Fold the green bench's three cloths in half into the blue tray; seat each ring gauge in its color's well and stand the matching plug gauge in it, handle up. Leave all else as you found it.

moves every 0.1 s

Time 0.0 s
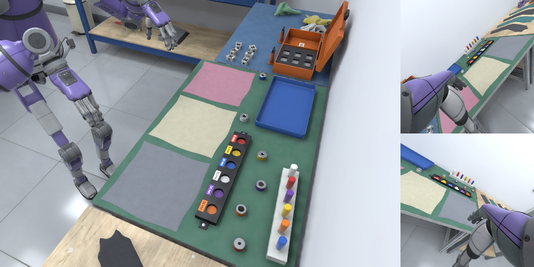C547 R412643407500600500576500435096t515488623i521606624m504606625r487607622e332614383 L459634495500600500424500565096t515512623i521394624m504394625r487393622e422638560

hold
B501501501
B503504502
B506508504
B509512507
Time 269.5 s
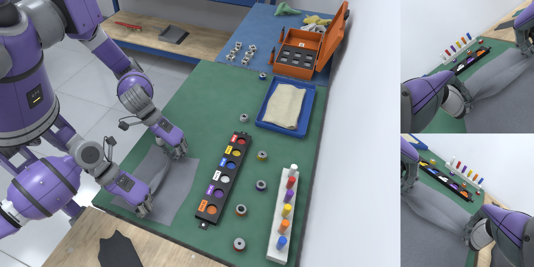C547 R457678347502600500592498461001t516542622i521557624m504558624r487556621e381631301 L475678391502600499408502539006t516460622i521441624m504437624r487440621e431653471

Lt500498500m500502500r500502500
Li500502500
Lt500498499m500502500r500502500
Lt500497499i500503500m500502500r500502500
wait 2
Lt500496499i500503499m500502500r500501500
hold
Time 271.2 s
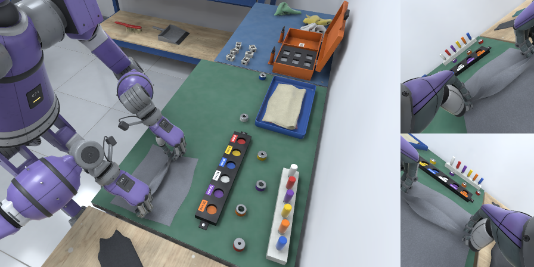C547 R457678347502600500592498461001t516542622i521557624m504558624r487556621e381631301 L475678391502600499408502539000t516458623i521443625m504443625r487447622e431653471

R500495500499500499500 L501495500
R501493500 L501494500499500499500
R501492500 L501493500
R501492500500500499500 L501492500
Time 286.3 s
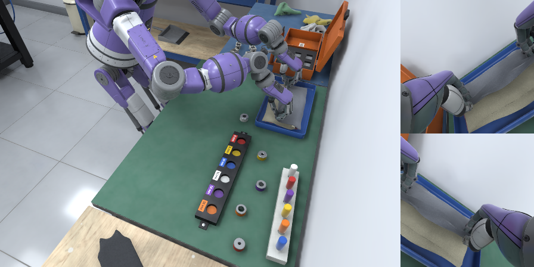C547 R569672437503600499592497461000t516542621i521557624m504558624r487556621e475624418 L588672481503600498408504539000t516458623i521443625m504443624r487447622e522642552

R497506501501500502500 L498506501501500502500
R498505501501500502500 L498505500501500502500e502498502
R498504501501500502500 L498504501
R499502501 L499502501500500501500
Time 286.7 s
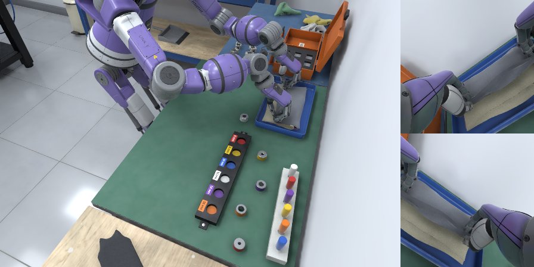C547 R568674437500600500592500461000t516542622i521557624m504558624r487556621e475624418 L587674482501600500408501539000t516458623i521443625m504443624r487447622e522641553

R499502500 L499502501500500501500
hold
L500501500
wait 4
R500500501 L499500500
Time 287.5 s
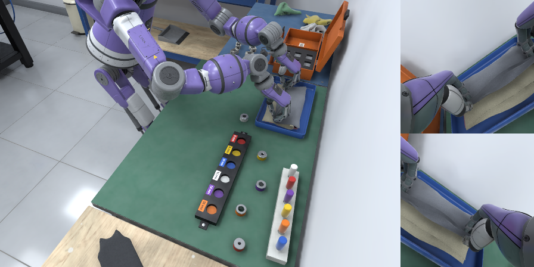C547 R568675437500600500592500461000t516542622i521557624m504558624r487556621e475624419 L587675482500600500408500539000t516458623i521443625m504443624r487447622e522641553

R499500501 Lt500495498i500505498
R498500501500500501500 L498500501
R498500500 L498500501500500501500t500498499i500503499m500501500r500498500
R498500501 L498500501t499504501i500499500m500498500r500495500
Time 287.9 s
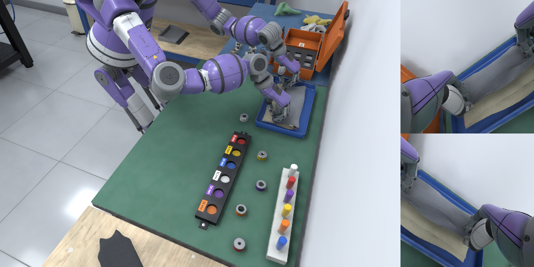C547 R567675437500600500592500461000t516542622i521557624m504558624r487556621e475624418 L586675482500600500408500539000t516458623i521443625m504443625r487447622e522642553

R498500501t500499501i500499500m500501501r500501500 L498499501t499510502i500495501m500495501r500491500
R497500501t499493502i500503501m500504501r500505500 L498500501i500496501m500497501r500494500
R497500501t499488502i500507501m500506501r500509500 L498500501501500500500t500510501i500494501m500495501r500493500
R498500501t499491502i500505501m500503501r500506500 L498500501t500503500i500498500m500498500r500498500
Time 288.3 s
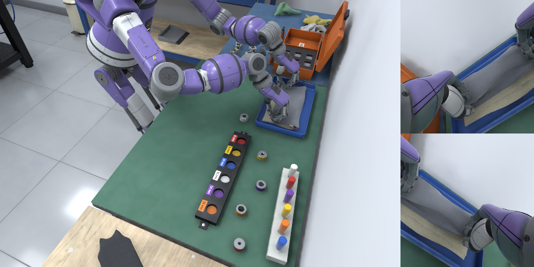C547 R566675438500600500592500461010t515536623i521560625m504562625r487561621e474625418 L585675483499600500408499539015t515468625i521438626m504438626r487438621e522642553

R498500501501500501500t500490501i500507501m500506501r500507500 L498500501t500506500i500495500m500494500r500494500
R498500501t500496500i500503500m500502500r500503500 L498500502500500501500t500501500i500499500m500499500r500499500
R497500501t500494500i500506500m500505500r500505500 L497499502t500505500i500494500m500495500r500494500
R497500501t500498500i500502500m500501500r500501500 L497499501t500501500i500498500m500499500r500498500
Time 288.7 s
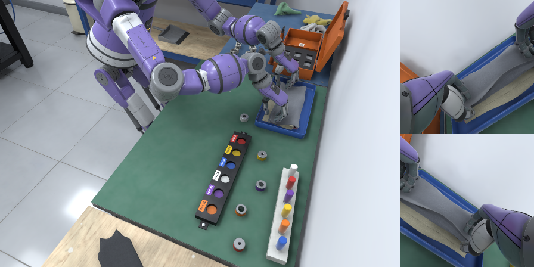C547 R565675438499600501592501461024t515527624i521566625m504566625r487567621e473625418 L584675483499600500408499539023t515472624i521434626m504434626r487434622e522642554

R496499501500500501500t500496500i500504500m500504500r500503500 L496499501t500504500i500496500m500496500r500496500
R496498502 L496498501500500501500
R496497502 L496498502
R496497502r500502500 L496497502501500501500m500499500r500499500
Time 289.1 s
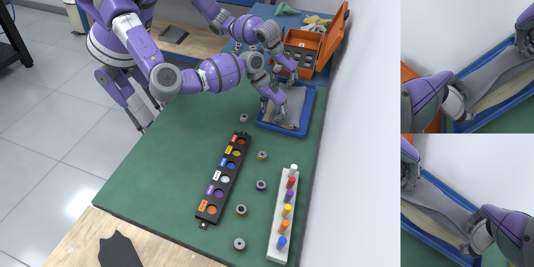C547 R564674439498600501592502461031t515524624i521570625m504570625r487570621e473625417 L583674484498600500408498539030t515476624i521430626m504431626r487430622e521643555

R497495502m500501500 L496496501t500501500i500499500m500499500r500499500
R498494502t500497500i500502500m500503500r500503500 L497494501500500500500t500502500m500498500r500499500
R499491500 L499492500499500499500t500503500i500497500m500497500r500498500
R500489500499500499500t500497500i500503500r500502500 L500489500499500498500t500502500i500498500m500498500
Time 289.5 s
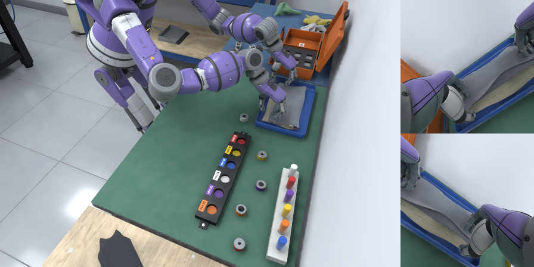C547 R563671439498600501592502461035t515522624i521572625m504572625r487573622e472624416 L582671484498600501408498539034t515477624i521429626m504428626r487429622e521643555

R502487499499500497500t500497500i500503500m500503500r500503500 L502487499499500498500t500504500i500496500m500497500r500496500
R503486498499500497500i500503500 L503486499499500497500t500502500i500498500m500499500r500498500
R505485497499500497500t500496500i500503500m500503500r500503500 L505485498499500497500t500504500i500496500m500496500r500496500
R507486497499500497500m500502500r500502500 L507485497499500497500t500502500i500499500m500498500r500499500
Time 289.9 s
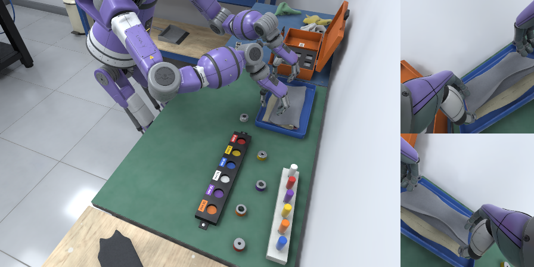C547 R564666439502600499592498461042t515519624i521575625m504575625r487576622e472623415 L583666484502600499408502539040t515481624i521425626m504426626r487425622e522642555

R508486497499500497500t500496500i500503500m500503500r500503500 L508485496499500497500t500504500i500496500m500496500r500496500
R508487497498500497500 L508487496499500497500t500502500i500499500m500499500r500498500
R508488497498500497500t501497500i500503500m500503500r500503500 L508488497498500497500t500504500i500496500m500496500r500496500
R507489497e504493498 L507489497t500502500i500499500m500499500r500499500
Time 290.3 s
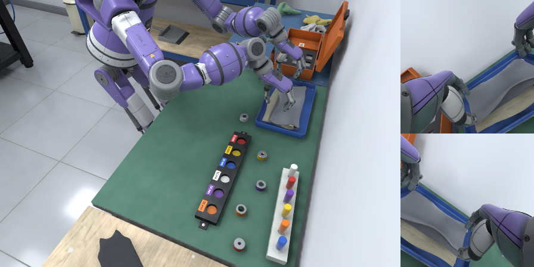C547 R567660437506600497592493461048t515515624i521578625m504579625r487579622e474621415 L587660482506600497408507539047t515484624i521422626m504422626r487422622e524640554

R505492498500500498500i500502500m500502500r500502500 L505493498499500498500t500503500i500497500m500497500r500497500
R503495498 L503496499
L501498500
hold
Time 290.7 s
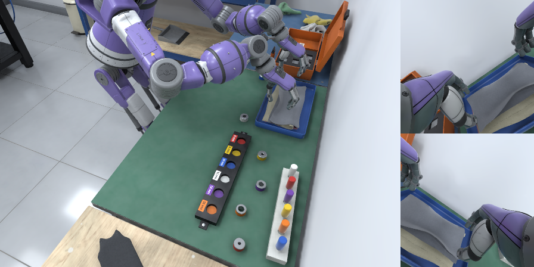C547 R569658437508600497592491461051t515514624i521580625m504580625r487581621e474619415 L588658481508600496408509539052t514487624i521420626m504420626r487419622e525639553

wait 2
Rt500497501i501504501m500501500r500499500
Rt500489501i501512501m501508501r501487496
Rt500481500i502517500m502517501r501469480
Rt500479498i502520498m502522500r502462456
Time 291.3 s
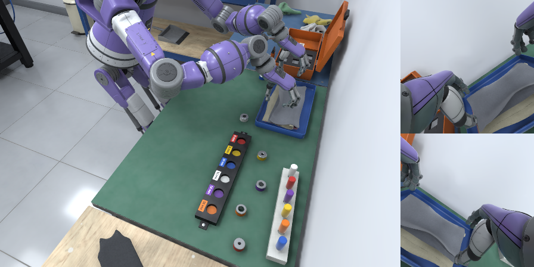C547 R569658437508600497592491461080t515499625i522595626m505593626r488556608e474619415 L588658482508600496408509539052t514487624i521420626m504419626r487419622e525639553

Rt500485498m502517499r502476453
Rr502492468
hold
Rt500499500i500501500r500500496
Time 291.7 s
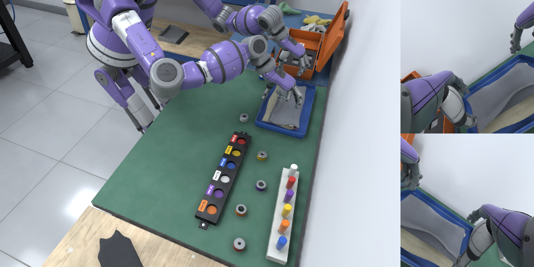C547 R569658437508600497592491461096t515488623i523606624m507606625r490540567e474619415 L588658482508600496408509539052t514487624i521420626m504419626r487419622e525639553

Rm500501500
Lt501502500i500497500r500501500
Lt501508501i501490501m501494500r500509498
Lt500517500i502481500m502485500r501531482
Lt500521499i502481499m502478500r502537462
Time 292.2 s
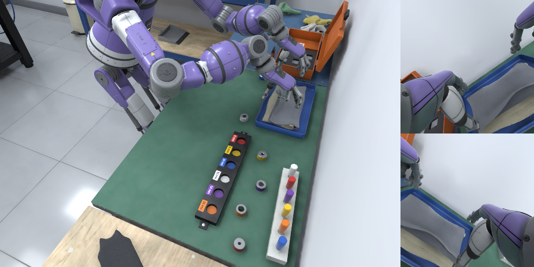C547 R569658437508600497592491461096t515488623i523605625m507606625r490540566e474619415 L588658482508600496408509539077t515499625i523404627m505409626r488442611e525639553

Lt500517498m502481499r503528452
Li501493498m501489499r502510465
hold
Lr500500495
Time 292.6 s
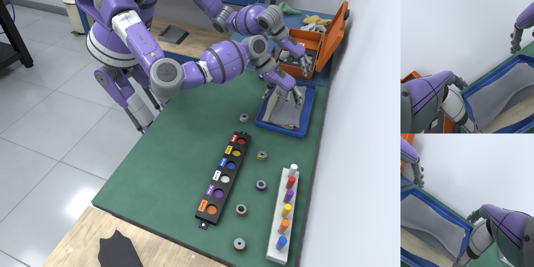C547 R569658437508600497592491461096t515488623i523605625m507606625r490540566e474619415 L588658482508600496408509539096t515512623i524394624m506394625r490460568e525639553

Rt500501500i501500500m500499500 Li500501500r500500498
R498500500 L499500501i500501500
R496500501i500498501m500498500 L497500503t500499500i500502501m500502500
R492501501500500501500t500502501i500499500m500498500 L494501507501500501500t500497501i500503501
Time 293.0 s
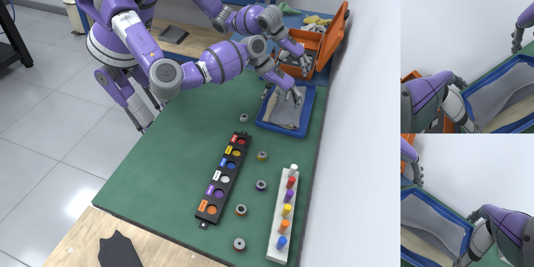C547 R568658437508600497592491461096t515489623i524603625m507605625r490540566e474620414 L587658482508600496408509539096t515511623i524396625m506395625r490460566e525639554

R487501501t500504501i500499500 L491501510t500499500i500504501
R483502501500500501500t500505501 L488502513t500496501m500504500
R480502501t500509502i500498501m500497500r500500499 L486502516500500501500t500492502m500503501r500500499
R479502502501500502500t500503500i500495500m500496500r501500500 L486502517500500502500t500497501i500501500m500501500r499500500
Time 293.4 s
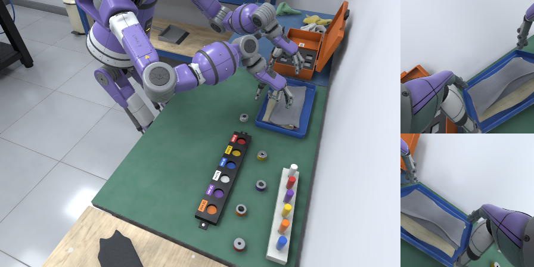C547 R560658437507600497592492461091t515496625i524602625m506602625r490540566e469621412 L582658488507600497408507539092t515505625i524399626m506398626r490460566e522642559

R479502502t500503500i500494500m500495500 L486502516501500502500t500495500i500505500m500505500r499500500
R479502502501500502500t500502499m500495500 L485502516m500504500r500500501
R479502502t500504500i500496500m500495500 L485502516501500502500i500504500m500505500r501500500
R480503502501500502500t500504500i500495500m500495500r499500500e487498492 L486503516t500497500i500504500m500505500
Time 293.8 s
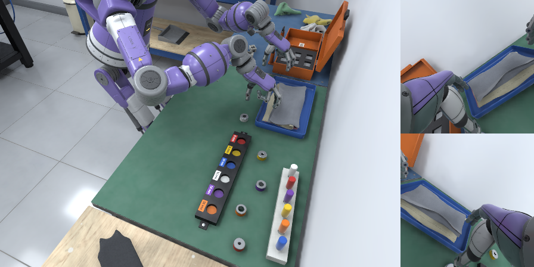C547 R551659438505600498592495461081t515500624i524595625m506596625r491540566e463622409 L576659495504600498408505539083t515502624i524405626m506403625r490460566e519644565

R481504502t500504500i500495500m500495500 L487504515501500502500t500495500i500504500
R483505501501500502500t500504500i500496500m500495500 L488506514i500504500m500505500
R485508502t500502500i500499500m500499500 L489507511501500502500t500496500i500504500m500505500e495501514
R488509501500500502500t500506500i500496500m500497500r500500499 L490509509t500496500i500504500m500505500
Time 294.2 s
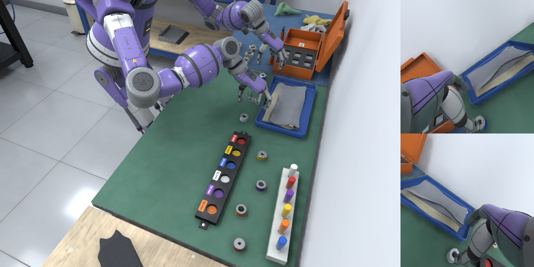C547 R545662439503600499592497461072t515503624i524590625m506592625r490540566e458621407 L571662500502600499408503539071t515497625i523410626m506410625r490460566e516645571

R490510501500500502500t500503500i500496500m500496500r501500500 L491510508501500502500t500499500i501500500m500501500
R490510501501500502500t500504500i500495500m500495500 L493510508t500494500i500502500m500502500r500500499
R491509501t500503500m500495500 L494508506t500497500i500503500m500504500r499500500
R494506500t500504500m500499500 L495507505500500501500t500496500i500504500
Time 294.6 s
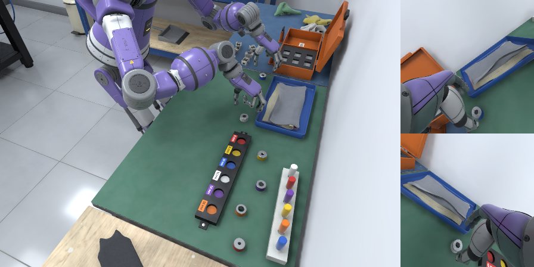C547 R541666439501600500592499461062t515508624i524585625m506586625r491540566e455623406 L568666503501600500408501539064t515492625i524413626m506414625r490460566e513646575

R496504500t499500500i500499500m500499500r499500500 L497504503t500498500i500501500m500502500
R498502500500500501500t499500500m500499500 L499502502t500501500m500501500
Lt500498500i500501500m500502500r501500500
Lt500500499i500501500m500501500
Rt501500500 Lt500498500m500501500
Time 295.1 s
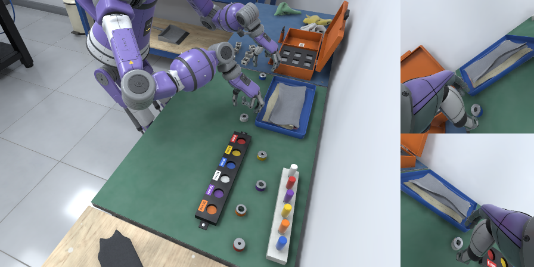C547 R540666439500600500592500461061t514509624i524585625m506585625r490540566e455623406 L567666504500600499408500539060t515490624i524415626m506416625r490460566e513647576

Rt501501500i500498500m500498500 Li500501500m500502500
R500504500t501502500i500499500m500499500 L500504500t500498500m500501500
R500508500t500507500i500497500m500497500r500500499 L500508500t500494500i500503500m500503500r500500499
R499511500t500503500i500496500m500496500r501500500 L499511501t500497500i500503500m500504500r499500500
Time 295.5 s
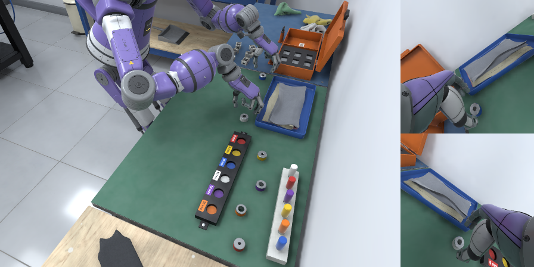C547 R540669439500600500592500461054t515513625i524582625m506583625r490540566e454624406 L567669504500600500408500539054t515487624i524417626m506418626r490460565e512647576

R499511499t500504500i500495500m500495500 L499511501t500496500i500504500m500505500
R499511499t500504500i500495500m500495500r500500501 L500511501t500496500i500505500m500505500r500500501
R499510499i500495500m500495500 L500510501i500505500m500504500
R500509499t499500500i500499500m500499500 L500509501t500501500i500501500m500501500
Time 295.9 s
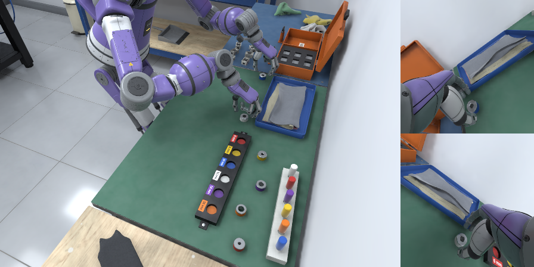C547 R539673439500600500592500461044t515517625i524576625m506576625r490540566e453625407 L567673504500600500408500539045t515483624i524422626m506424626r490460566e510648577

R500507499t500504499i500497499m500497499r500500499 L500507500t500496499i500502499m500503499r500500499
R500506500t500499500i500499500m500499500r500500499 L500506500t499500500i500502500m500501500r500500499
R500506500t500504500i500497500m500497500 L500506500t500498500i500502500m500502500
R500507500t500500501i500500501m500500501r500500501 L500507500t500493500i500504500m500504500r500500499
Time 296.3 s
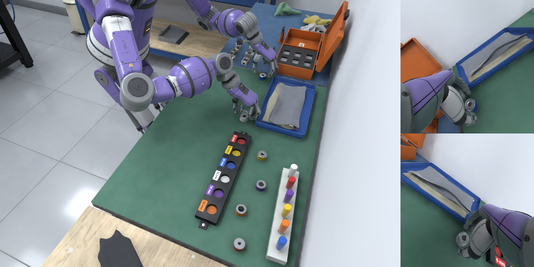C547 R539676439500600500592500461040t515519624i524574625m506574625r490540565e453626407 L567676505500600500408500539042t515482624i524424625m506426625r490460565e509648578

R500506500t500504500i500499500m500498500r500501500 L500506500t500499500i500501500m500501500r500500501
R500506500t499500500i500501500m500501500r500500501 L500506500m501499500r500500501
R500507500t500500499 L500506500
R501505500t500499500 L500504500
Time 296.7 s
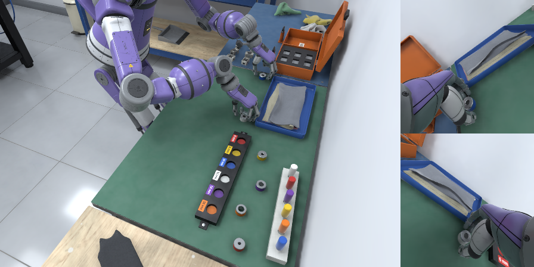C547 R539678439500600500592500461039t515520624i524575625m506572625r490540566e452627408 L567678505500600500408500539040t515481624i524425625m507426625r490460566e508649578

Rm500504501 Lm500499500
hold
Rt500502500i500498500m500501501 Lt500499500i500502500m500501500
Rt500503500i500499500r500500499 Lt500498500i500501500
Rt501507499i500497500m500497500r500500498 Lt501493499i500503499m500503499r500500499
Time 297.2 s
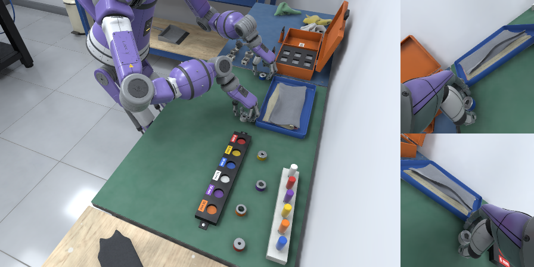C547 R540678439500600500592500461037t515521624i524574625m506572625r490540566e452627408 L567678505500600499408500539039t515480624i524426625m507427625r490460566e508649578

Rt501512498i499494499m500494498r500500497 Lt501488498i499505499m500505499r500500497
Rt499500500i500498500m501500500r500500501 Lt500501500i500501500m500501500r500500501
Rt499496500m500502500 Lt500501501r500500501
Rt499495501i501500501m500502501 Lt499504501i501499501m500500501
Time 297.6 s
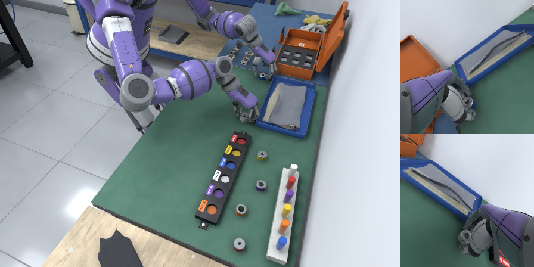C547 R540678439500600500592500461031t515525624i523571625m506570625r490540566e452627408 L567678505500600500408500539032t515476624i523429625m507429625r490460566e508649578

Rt500501500m500499500 Lm500500501
Rt501508499i500497499m500496499r500500498 Lt500494499i500503499m500503499r500500499
Rt501514497i499494498m500493498r500500497 Lt500498500i500504500m500503500r500500501
Rt501514497i499494498m500493498r500500497 Lt500497500i499502500m500502500r500500499
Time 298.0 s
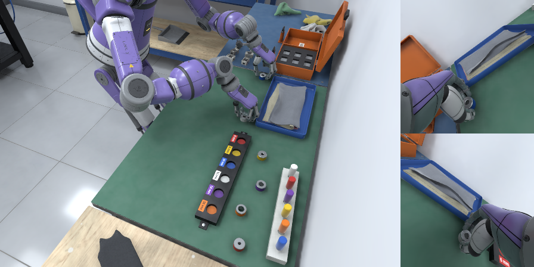C547 R540678439500600500592500461024t515529623i524568625m506568624r490540565e452627408 L567678505500600500408500539027t515473624i524431625m507431625r490460566e508649578

Ri499495499r500500497 Lt501493499i499503500m500504499r500499498
Ri499495499r500500497 Lt501488497i499505499m499506498r500500497
Ri499494499m500494498r500500497 Lr500500497
Rr500500497 Lt500489497i500507498m500508498r500500497
